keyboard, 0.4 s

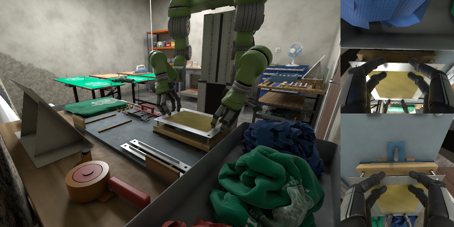R 2 260 763, 25 94 -21, 65 0 76, 50, tips 19 -33 147, 18 33 147, -18 33 147, -18 -33 147. L 200 259 593, -25 94 22, -65 0 -76, 50, tips 18 33 146, 18 -33 146, -18 -32 146, -18 33 146. Base. Camera 356, 0 33 94, 100 1 0

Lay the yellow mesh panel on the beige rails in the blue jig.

R> a2 f4 L> a1 f4 w1 z3
